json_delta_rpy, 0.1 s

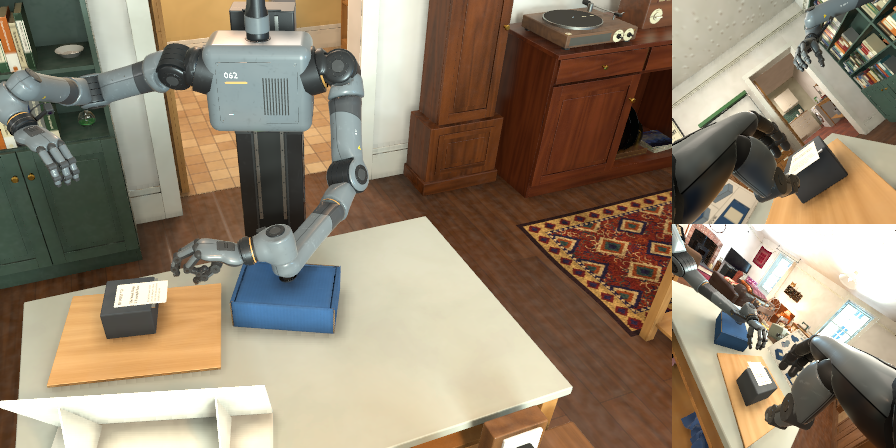R 433 -427 1083, 26 28 -92, 59 71 38, 56, tips 17 10 124, 27 83 125, 6 83 125, -16 83 121. L 595 -125 928, 13 -67 -73, -13 72 -68, 36, tips 17 -20 123, 26 -73 124, 6 -73 125, -13 -40 66. Base. Camera 1665 204 1829, -81 0 -58, 0 100 1

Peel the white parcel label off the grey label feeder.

{"left": {"position": {"x": 2.3, "y": -7.5, "z": -10.6}}}
